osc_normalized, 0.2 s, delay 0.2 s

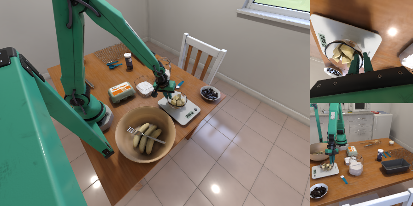R 389 -172 815, 29 -13 -95, -43 87 -25, 13. Camera 29 -463 1330, 41 47 -79, 76 -65 0

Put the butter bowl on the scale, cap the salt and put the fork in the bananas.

[-0.044, 0.026, 0.204, 0.000, 0.000, 0.000, 0.03]
